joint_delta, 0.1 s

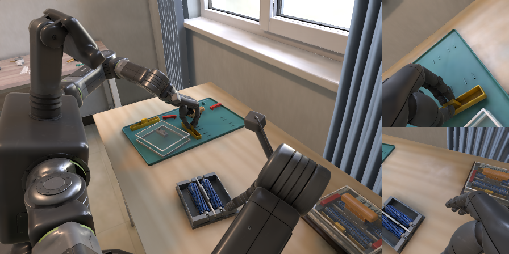R joints 101 87 -60 108 -62 80 -148, 445 -330 164, -32 54 -78, 95 15 -28, 96, tips 15 -12 123, 21 106 124, 4 106 125, -13 107 122, -28 104 102. L joints 112 53 -91 126 55 -83 81, 530 188 38, 0 0 -100, -99 -11 0, 4, tips 15 -38 124, 24 -56 125, 6 -57 125, -10 -40 64, -21 -39 58. Torso joints 91. Base. Camera 199 -673 600, 30 79 -53, 91 -41 -9

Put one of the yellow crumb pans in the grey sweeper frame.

L500500500500500500500496t502486496i499507497m500506497r500500497l501500497 B500500500
